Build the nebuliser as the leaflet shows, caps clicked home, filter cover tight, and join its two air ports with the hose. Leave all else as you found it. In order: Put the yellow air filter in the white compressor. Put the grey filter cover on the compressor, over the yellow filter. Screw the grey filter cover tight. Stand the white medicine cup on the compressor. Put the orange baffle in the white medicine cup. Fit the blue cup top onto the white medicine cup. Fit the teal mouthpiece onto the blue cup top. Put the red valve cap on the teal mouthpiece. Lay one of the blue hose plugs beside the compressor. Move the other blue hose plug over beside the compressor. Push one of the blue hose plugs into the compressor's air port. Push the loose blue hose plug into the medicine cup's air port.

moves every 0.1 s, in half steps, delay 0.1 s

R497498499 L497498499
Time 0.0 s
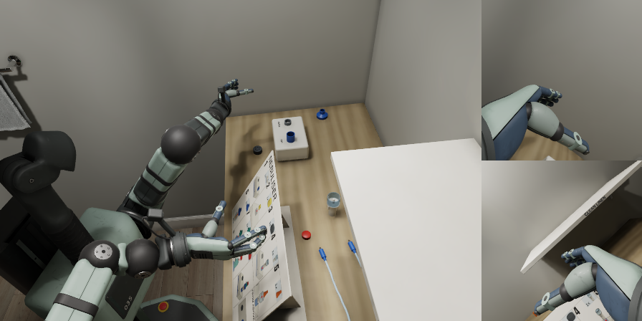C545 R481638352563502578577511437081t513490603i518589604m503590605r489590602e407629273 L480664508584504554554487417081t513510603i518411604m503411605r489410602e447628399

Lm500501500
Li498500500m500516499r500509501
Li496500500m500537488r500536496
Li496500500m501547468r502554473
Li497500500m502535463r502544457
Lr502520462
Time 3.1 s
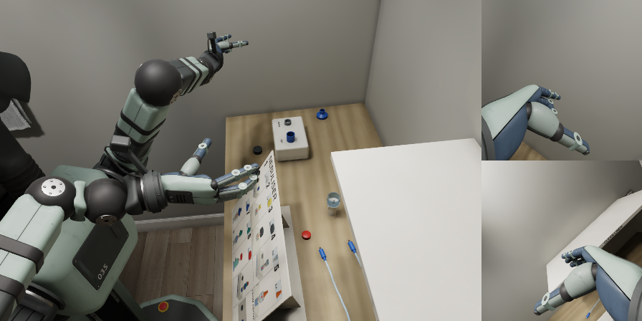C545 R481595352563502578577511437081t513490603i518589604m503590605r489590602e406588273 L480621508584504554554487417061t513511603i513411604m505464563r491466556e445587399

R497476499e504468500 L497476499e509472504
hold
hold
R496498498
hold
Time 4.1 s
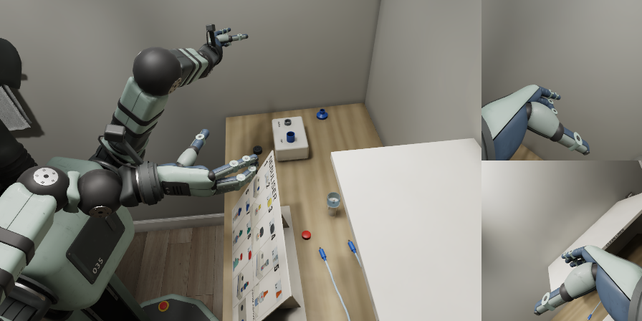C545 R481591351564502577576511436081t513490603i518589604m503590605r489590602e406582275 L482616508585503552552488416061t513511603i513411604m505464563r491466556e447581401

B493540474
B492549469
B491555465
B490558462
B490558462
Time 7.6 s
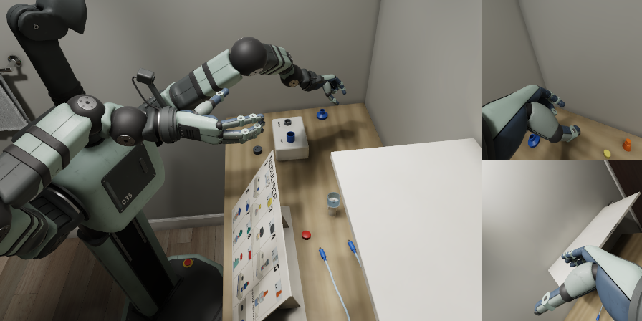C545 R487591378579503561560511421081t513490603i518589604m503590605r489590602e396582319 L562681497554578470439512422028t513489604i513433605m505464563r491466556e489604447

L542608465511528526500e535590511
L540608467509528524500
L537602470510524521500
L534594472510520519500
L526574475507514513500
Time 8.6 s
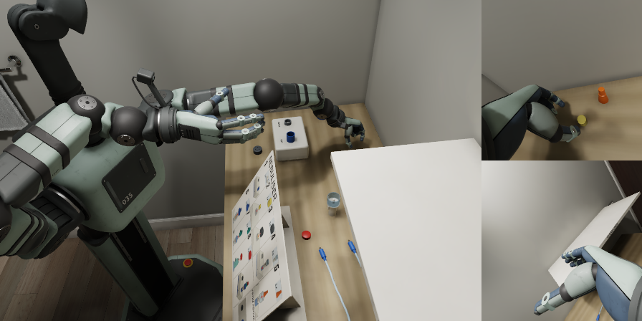C545 R487591378579503561560511421081t513490603i518589604m503590605r489590602e395582319 L576721485521593469417500444028t513489604i513433605m505463563r491466556e498638453

hold
hold
L497496500
L496494499
hold
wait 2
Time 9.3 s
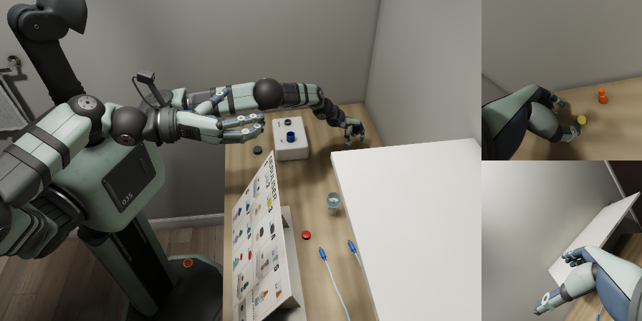C545 R487591378579503561560511421081t513490603i518589604m503590605r489590602e395582319 L576720485521593469417500444028t513489604i513433605m505463563r491466556e498638453

L502518493t500498500i500501500
L504536487t500495500i500505500
L503542486t500495500
L504536487t500495500i500505500
L503528489t500496500i500504500
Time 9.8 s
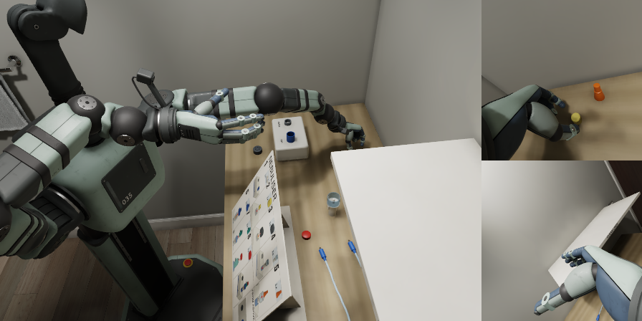C545 R487591378579503561560511421081t513490603i518589604m503590605r489590602e395582319 L577726483521593469417500444022t513485604i513437605m505463563r491466556e498642453

L500520492t500496500i500504500
L499508496t500496500i500504500
Lt500496500i500504500
Lt500496500i500504500
Lt500496500i500504500
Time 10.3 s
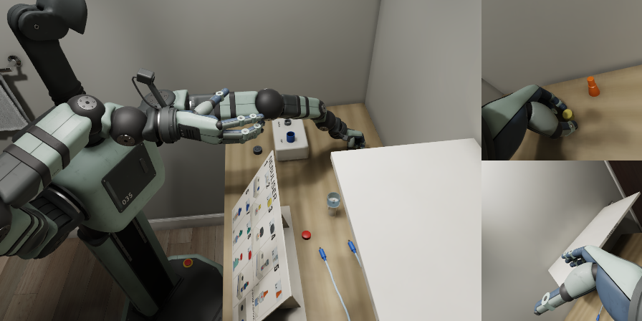C545 R487591378579503561560511421081t513490603i518589604m503590605r489590602e395582319 L578731482521593469417500444013t513479605i513443605m505463563r491466556e498647454

Lt500496500i500504500
Lt500496500i500504500
Lt500496500i500504500
Lt500498499i500502499
Lt500494498i500506498m500500498r500500498
Lt500493498i501506498m500500497
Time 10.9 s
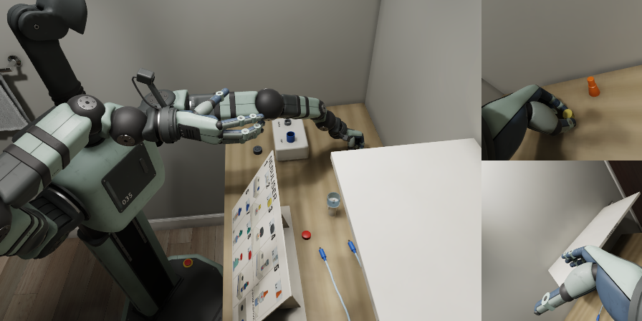C545 R487591378579503561560511421081t513490603i518589604m503590605r489590602e395582319 L578731482521593469417500444007t513475605i513447606m505463563r491466556e498647454

Li501506498r500500497
Lm500500497
Lr500500498
Lm500500497r500500498
hold
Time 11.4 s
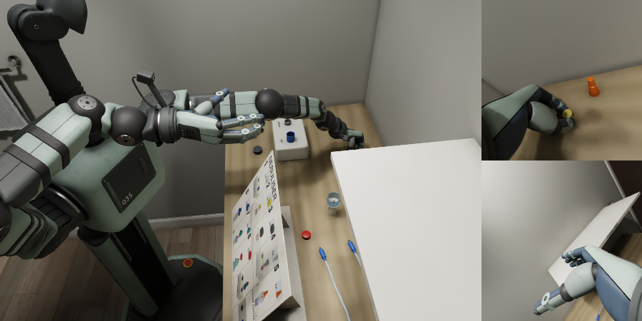C545 R487591378579503561560511421081t513490603i518589604m503590605r489590602e395582319 L578731482521593469417500444005t513474604i513449605m505463558r491466552e498647454

Lm500500497r500500498
hold
Lm500500498r500499498
hold
L496492501500498500500
L488466517500488500500e502476484
L477440536500476500500
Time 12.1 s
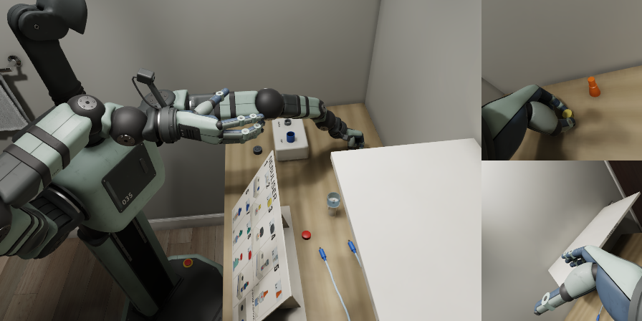C545 R487591378579503561560511421081t513490603i518589604m503590605r489590602e395582319 L577729483522593469419500442005t513474604i513449605m505463555r491465549e498645452

L455434560500460500500
L435446577500448500500
L414456578500442500500
L401458570501444501500e491442473
L390460562501446501500e488446470
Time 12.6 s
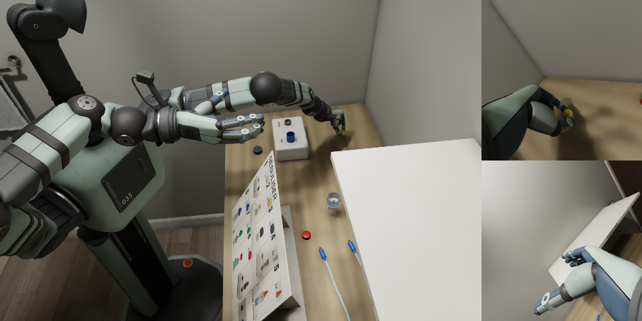C545 R487591378579503561560511421081t513490603i518589604m503590605r489590602e396582319 L560715502533593482452500412005t513474604i513449605m505463555r491465549e497627447

L386460555501446501500
L379464545500450500500
L376466539500454500500
L381472529500460500500e486466483
L391478522501466501500
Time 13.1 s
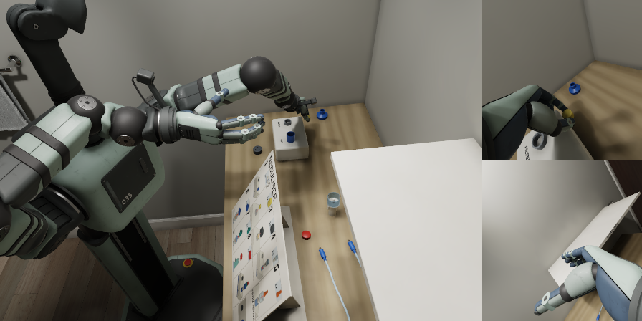C545 R486591378579502561560511421081t513490603i518589604m503590605r489590602e396582319 L530706514538592497493500400005t513474604i513449605m505463555r491465549e493614442

L413492514501474501500
L442504509500484500500
L473508504500492500500
hold
L497500500
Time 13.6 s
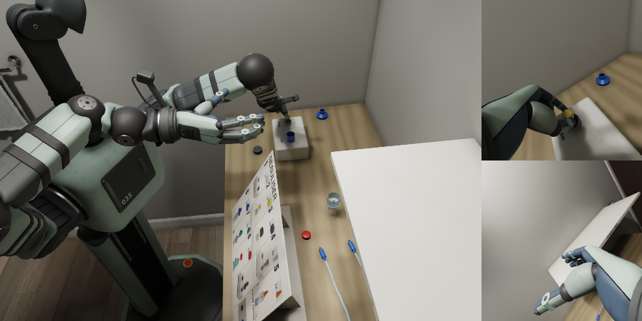C545 R487591378579503561560511421081t513490603i518589604m503590605r489590602e396582319 L517707516538593503507500400005t513474604i513449605m505463555r491465549e492613441

Lt501494498i500505499r500499499
hold
L497504497500500503500
L499512496
L500518497
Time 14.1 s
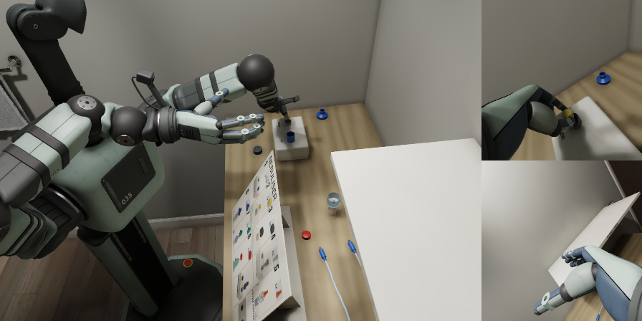C545 R486591378579502561560511421081t513490603i518589604m503590605r489590602e396582319 L517708516536593503507500400005t513473604i513448605m505463554r491464548e493614441

L501516499
L499512499
L497506500
hold
hold
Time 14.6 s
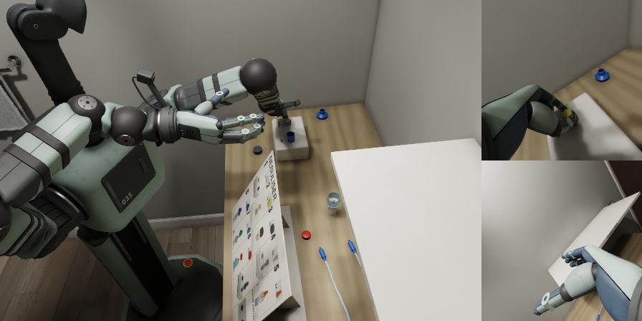C545 R487591378579503561560511421081t513490603i518589604m503590605r489590602e396582319 L518711516536593503507500400005t513473604i513448605m505463554r491464548e494616442

hold
L496498499t501496499i501504499
L494496497t500499500i500501500
Lt500501500i500499500
hold
Lt500501500i500499500
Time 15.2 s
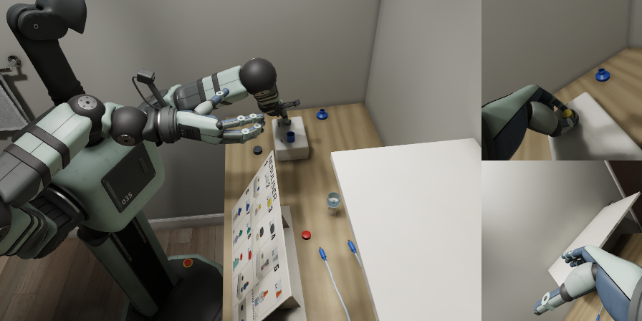C545 R487591378579503561560511421081t513490603i518589604m503590605r489590602e396582319 L517711516536593503507500400007t513474604i513447605m505463554r491464548e493616441

Lt500501500i500499500
Lt500503500i500497500
L497490500t500507500i500493500m500500502r500501502
L490452498t500507500i500492500m500500503r500501504
L483418497t500506500m500500505r500502505
L486432497m500500505r500501504
